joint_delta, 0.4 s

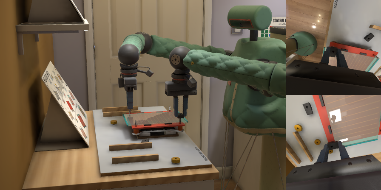R joints 105 -2 -93 79 -75 89 -100, 718 308 102, 0 0 -100, 0 100 0, 31. L joints -32 98 47 127 103 -97 -46, 544 470 103, 0 0 -100, 100 2 0, 21. Torso joints 486. Base. Camera 872 1803 501, -13 -96 -23, -99 14 -1

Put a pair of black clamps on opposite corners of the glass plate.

R495499497501495495501469 L496497494503492507500479
